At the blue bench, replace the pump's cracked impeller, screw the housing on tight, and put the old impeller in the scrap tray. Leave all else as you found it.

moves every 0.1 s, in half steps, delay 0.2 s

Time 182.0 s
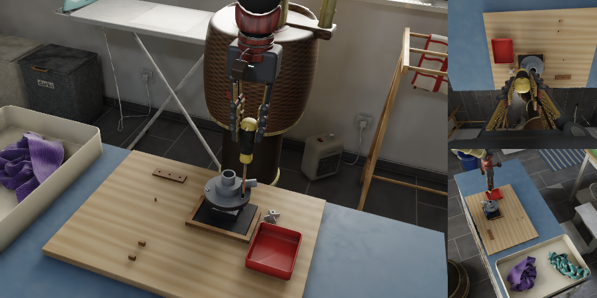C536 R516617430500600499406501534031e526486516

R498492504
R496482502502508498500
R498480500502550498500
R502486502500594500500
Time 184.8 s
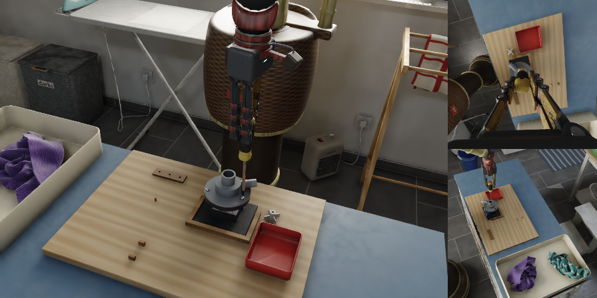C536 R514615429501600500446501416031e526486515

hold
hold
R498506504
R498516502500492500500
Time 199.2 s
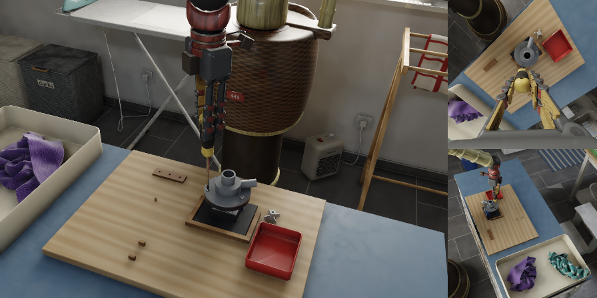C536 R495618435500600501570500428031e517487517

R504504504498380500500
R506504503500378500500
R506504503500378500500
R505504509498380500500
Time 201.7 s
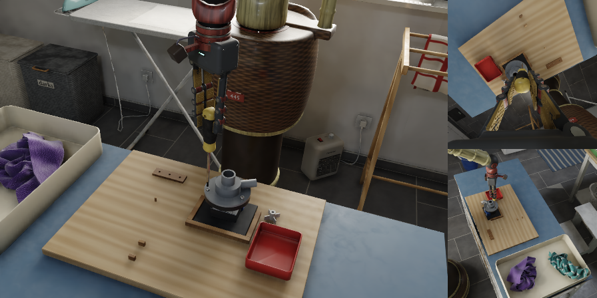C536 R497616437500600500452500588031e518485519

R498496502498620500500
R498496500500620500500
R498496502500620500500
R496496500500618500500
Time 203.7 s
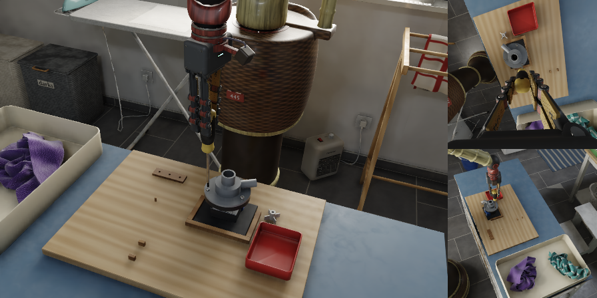C536 R495616436500600500436500423031e517485519

hold
hold
R499498506
R499502508
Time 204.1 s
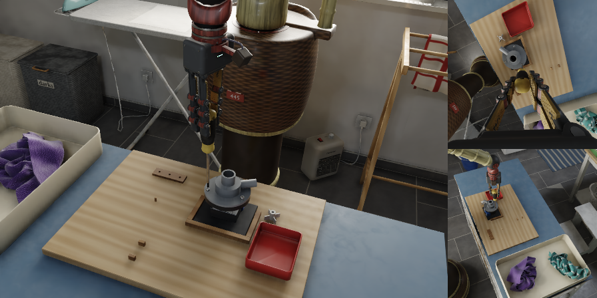C536 R495616436500600500435500424031e517485519

R499508506
R498512504500492500500
R496508502500450500500
R498504502500406500500
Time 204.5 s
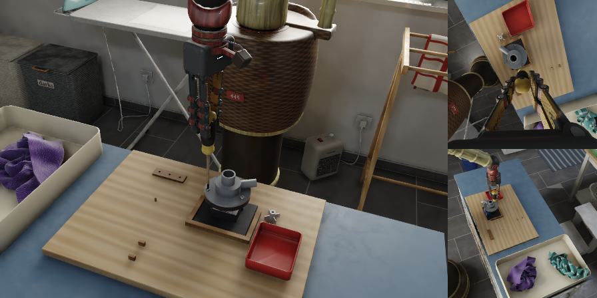C536 R495618437500600500437500423031e517485518

R498504500500384500500
R498504500500380500500
R498504500500380500500
R500504500500380500500
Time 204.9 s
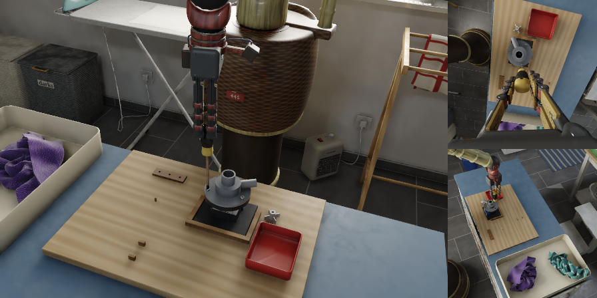C536 R494618435501600500520500402031e517486517

R502504500500378500500
R502504502498378500500
R504504504498380500500
R508504503500380502500
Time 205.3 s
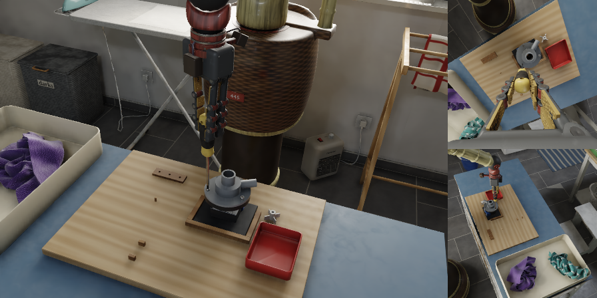C536 R495618435501600500584499445031e517487517

R508504503500378502500
R506504505500378500500
R505504507500378500500
R505504507500378500500
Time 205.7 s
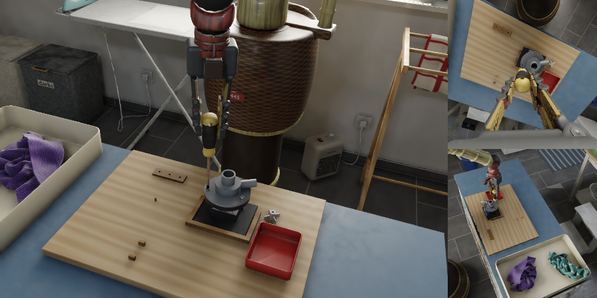C536 R496618434500600500591500542031e518487516

R505504509500380500500
R505504511500380500500
R503504514498378500500
R503504512500378500500
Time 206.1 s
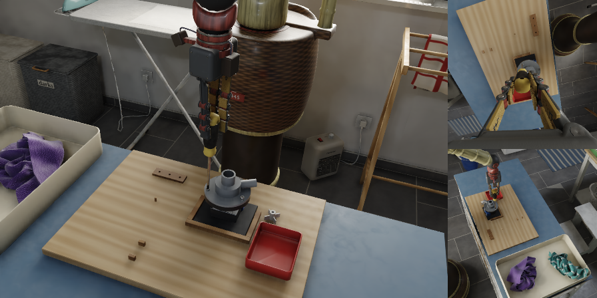C536 R497618435500600500524500597031e518486517

R501504512500380500500
R499504508502380500500
R493504509500378498500
R493504509500386498500
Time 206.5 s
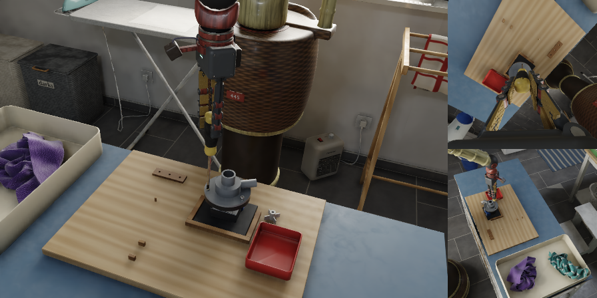C536 R497618437499600500439499579031e518486518

R497504508500430500500
R501504506500474502500
hold
hold
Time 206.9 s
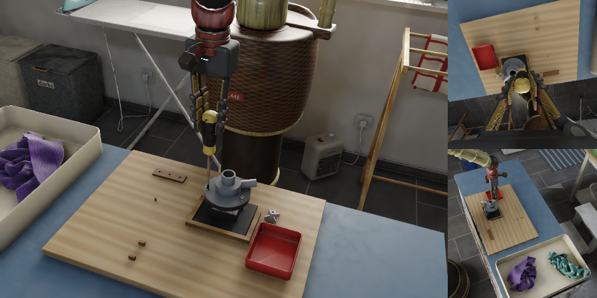C536 R497618437500600500412500547031e518485518

R500492504
R496482504500508498500
R498482502500550498500
R502488500500594500500
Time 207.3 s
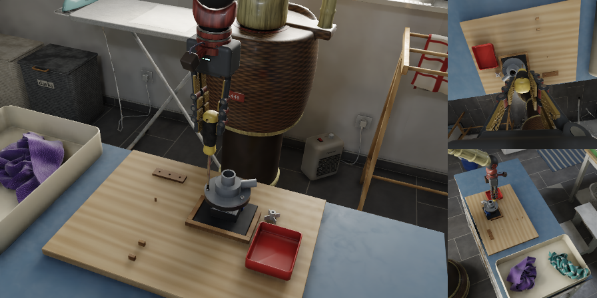C536 R496617437500600500413500549031e518485519

R502494498502614500500
R502494500500618500500
R500496500500620500500
R498498502500620500500
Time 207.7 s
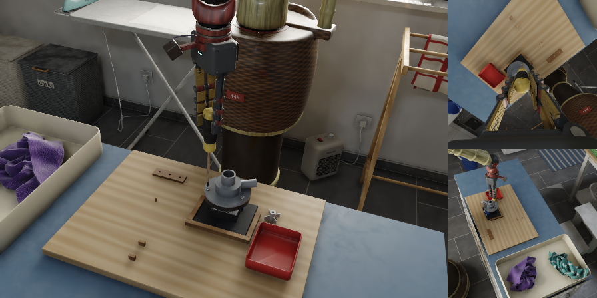C536 R497616436500600500483500599031e518485519

R498496500500620500500
R498496500500618500500
R498496500500618500500
R496498502500620500500
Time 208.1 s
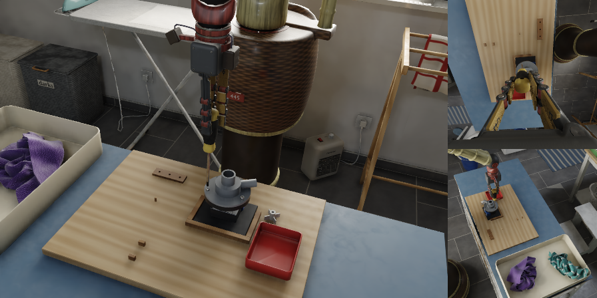C536 R497616435500600500558500582031e518485519

R496496502500620500500
R496496504500620500500
R496496504500620500500
R496496504500620500500
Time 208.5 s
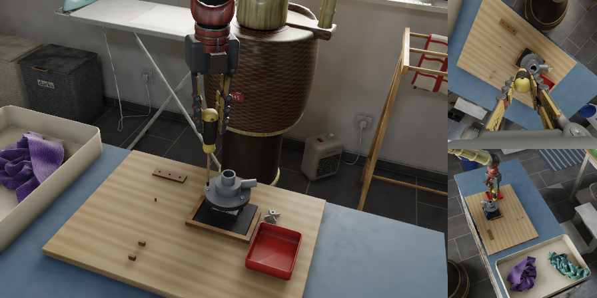C536 R496616435500600500600500494031e518485518

R491496505500620498500
R491496505500620498500
R495496506500620500500
R499496508500618502500
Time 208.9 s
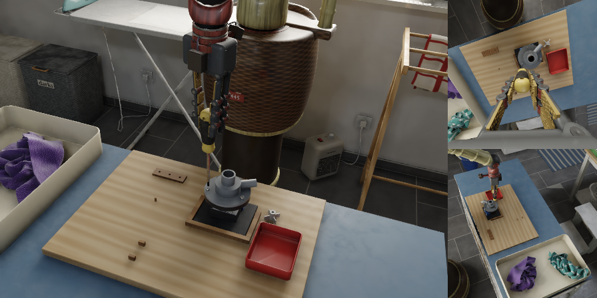C536 R495616435501600500558500418031e517485518

R499496508500618500500
R501496506500620500500
R499496506500620500500
R499496506500612500500
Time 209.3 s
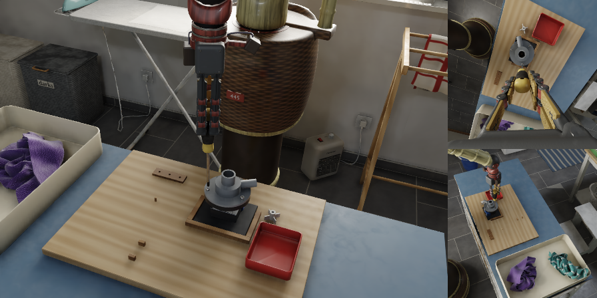C536 R495616436500600500483500401031e517485519

R499496506500570500500
R500496504500526500500
Re495498487
hold
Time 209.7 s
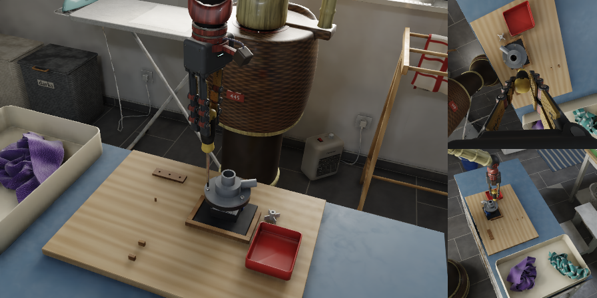C536 R495616437500600500435500424031e518485519

hold
R500506504
R498516504500492500500
R495512506498450500500
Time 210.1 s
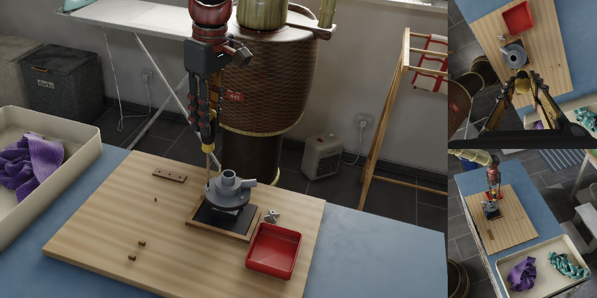C536 R495617437500600500435500424031e517485518

R496506504498406500500
R496504500500384500500
R500504500500380502500
R502504500500380502500
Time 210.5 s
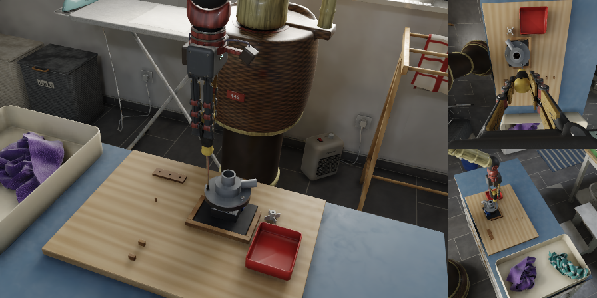C536 R494618436501600500487500401031e517486518

R500504498500378500500
R500504500500378500500
R502504500500380500500
R504504500500380500500
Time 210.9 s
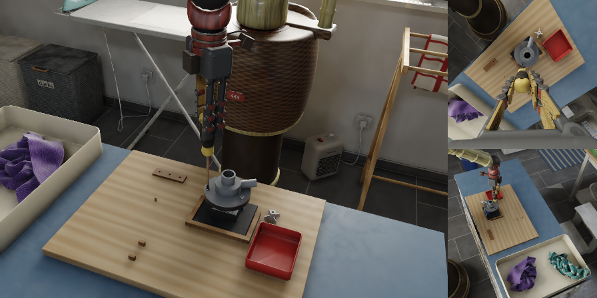C536 R495618435501600500577499436031e517486517

R506504501500380500500
R505504507498378500500
R505504509498378500500
R505504507500380500500
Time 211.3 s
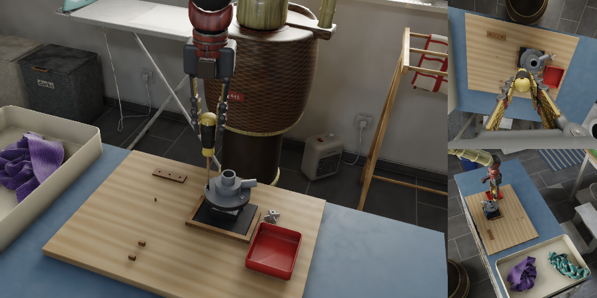C536 R496618434500600500600500510031e517486517

R505504507500380500500
R505504509500378500500
R505504511500378500500
R503504510500380500500
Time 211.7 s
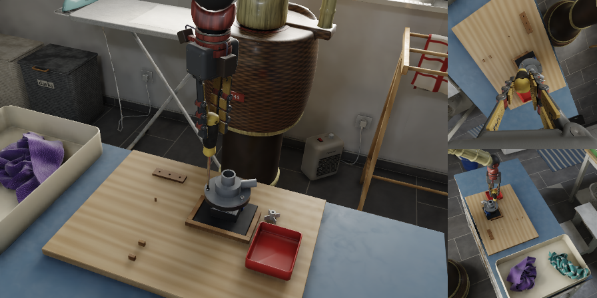C536 R497618435500600500545500589031e518486517

R501504512500380500500
R501504512500378500500
R499504512500378500500
R495504512500380500500
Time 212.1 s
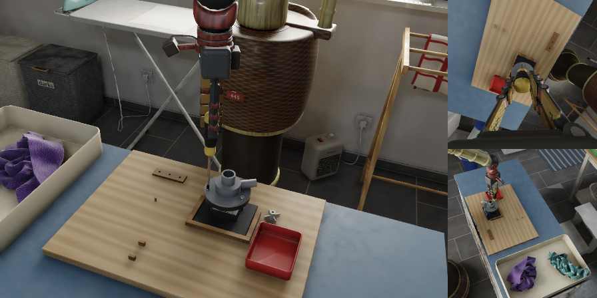C536 R497618436500600500458500591031e518485518

R495504508502388500500
R496504504502428500500
hold
R499504506
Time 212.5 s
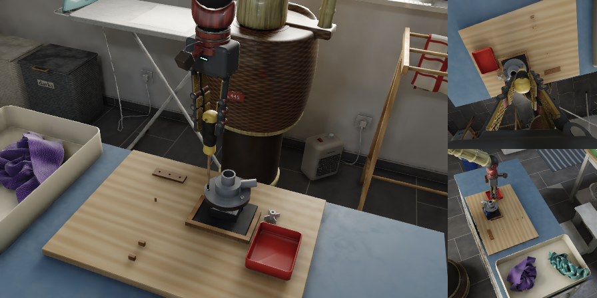C536 R496618437500600501412500547031e518486518

hold
R499502506
R500492504
R500482504500508500500
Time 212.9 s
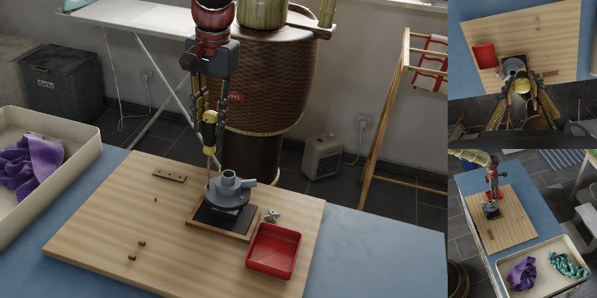C536 R496618437500600500412500547031e518485518

R500482502500548500500
R502488502500594500500
R502494502500616500500
R500496500500618500500
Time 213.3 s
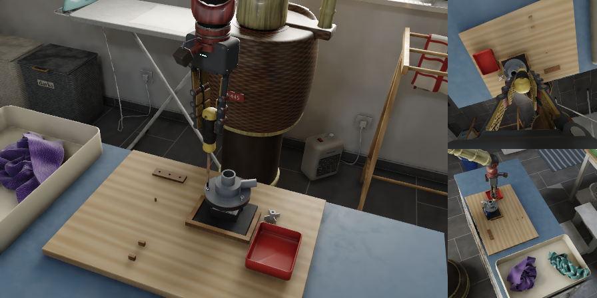C536 R497616437500600501434500575031e518484519

R500496498500618500500
R498496500500620500500
R498496500500620500500
R498496502500620500500
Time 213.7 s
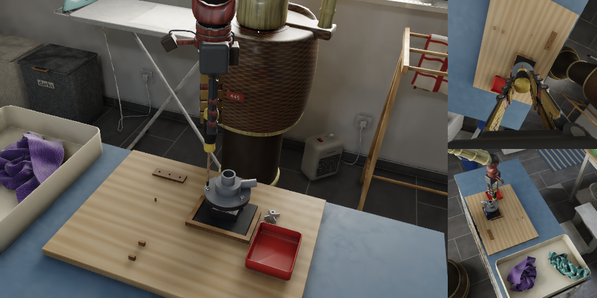C536 R497616436500600500517500599031e518485519

R496496502500620500500
R496496502500618500500
R496498502500618500500
R496498502500620500500
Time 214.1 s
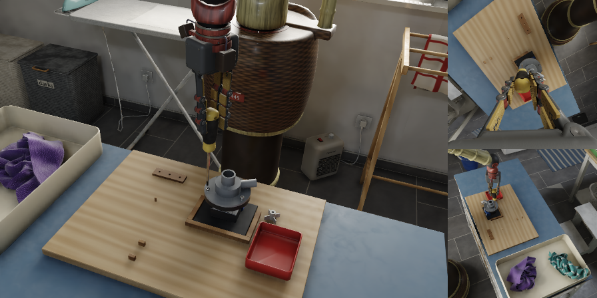C536 R496616435500600500587500548031e518485519

R496496504500620500500
R496496504500620500500
R495496506500620500500
R495496506500620500500
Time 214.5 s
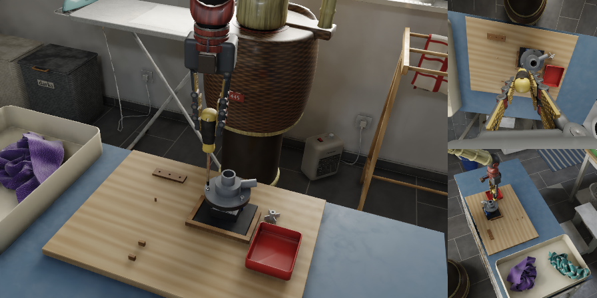C536 R495616435500600500592500462031e518485518

R495496506500620500500
R497496506500620500500
R497496506500620500500
R499496510498620500500
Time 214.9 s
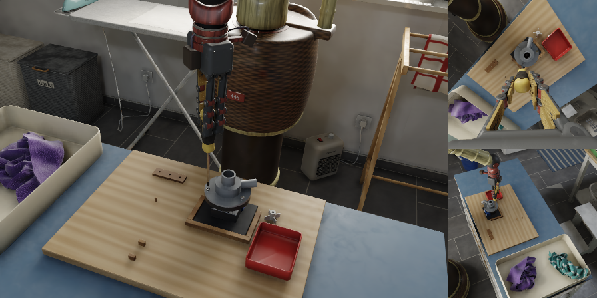C536 R495616436500600501516501401031e518485518

R499496510498620500500
R499494506500610500500
R500494504500570500500
Re496502483
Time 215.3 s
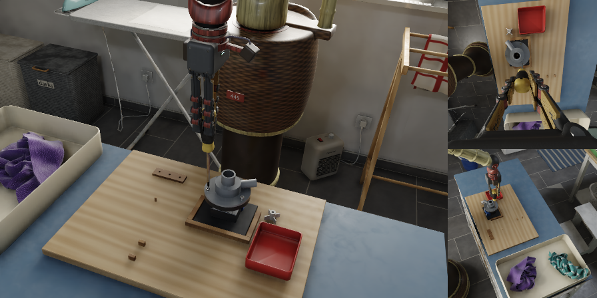C536 R495616437500600500439500421031e518485519

hold
R500496502500500500500
hold
hold
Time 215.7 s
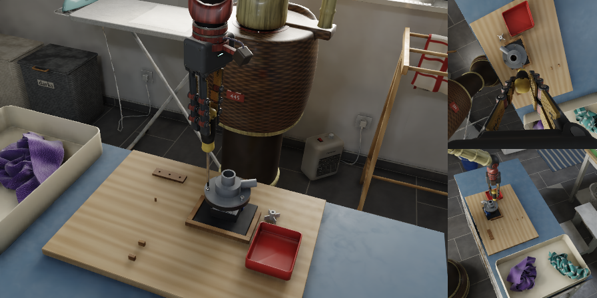C536 R495616437500600500435500424031e518484519

R498506504
R498516502500492500500
R498514500500450500500
R498504500500406500500
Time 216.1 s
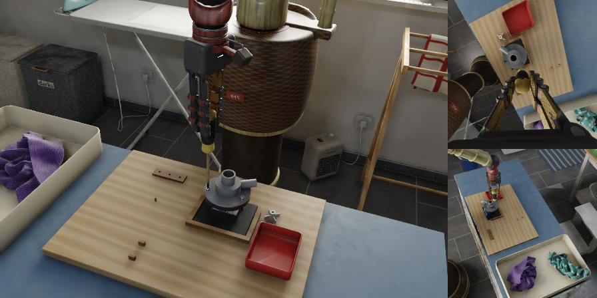C536 R495618437500600500437500423031e517485518

R494504501498384498500
R496502504498380498500
R500502500500380500500
R504502500500380502500
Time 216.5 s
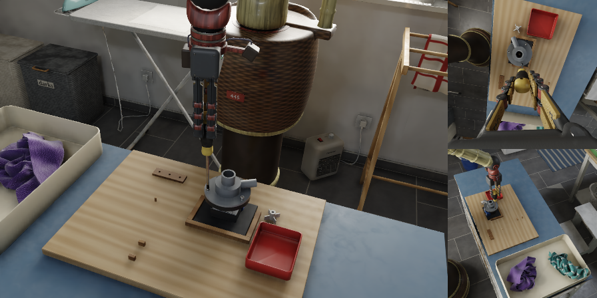C536 R494618436501600499520499402031e517486518

R504502500500378502500
R504504500500378500500
R504504502500380500500
R504504504500380500500
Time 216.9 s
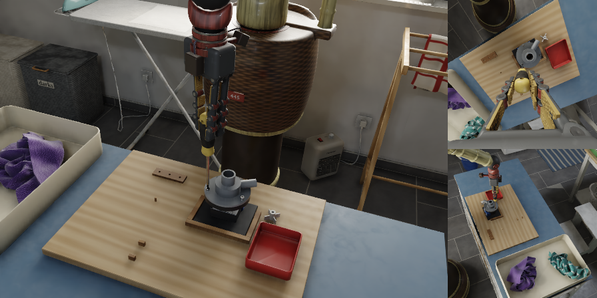C536 R495618435500600500584500446031e517486517

R506504505500380500500
R506504505500378500500
R505504507500378500500
R505504509500380500500
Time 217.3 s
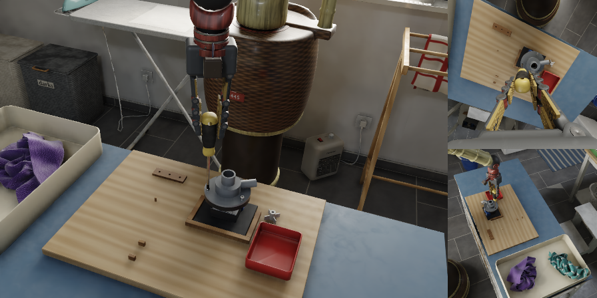C536 R496618435500600500595500531031e518486517

R503504508500380500500
R503504510500378500500
R503504510500378500500
R501504510500380500500
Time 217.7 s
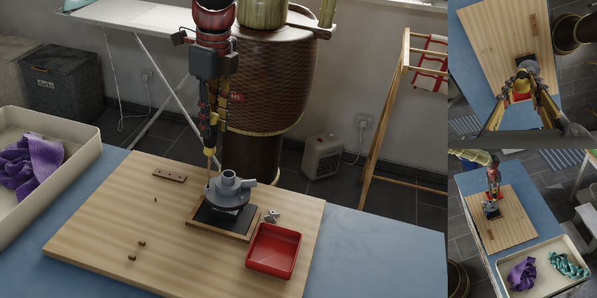C536 R497618435501600500535500594031e518486517

R501504510500380500500
R499504514498378500500
R497504512498378500500
R495504508500388500500
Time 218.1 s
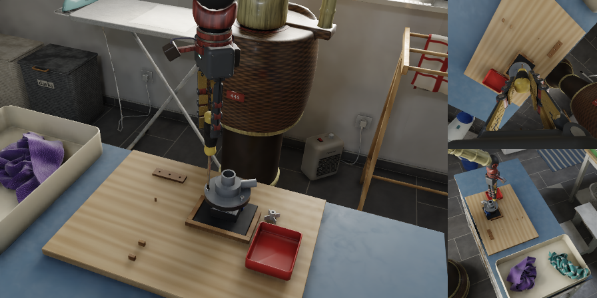C536 R497618437500600500448500585031e518485518

R495504506500430500500
R497504506500474500500
hold
hold
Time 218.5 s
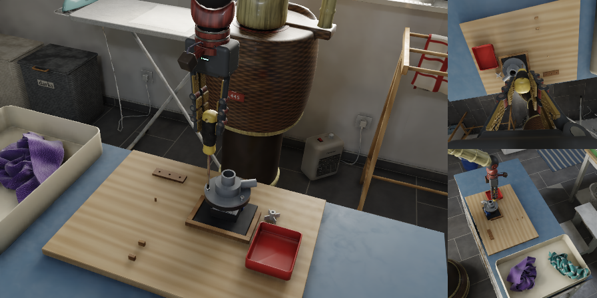C536 R496618437500600500412500547031e518485518

R500492504
R500482500502508500500
R500480500502548500500
R502488502500594500500
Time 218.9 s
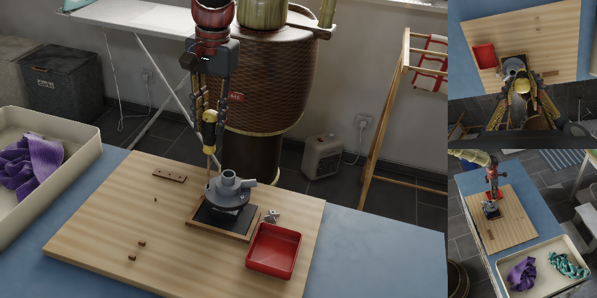C536 R496617437500600501413500549031e518485519

R502496502500616500500
R500496500500618500500
R500496500500618500500
R498496500500620500500
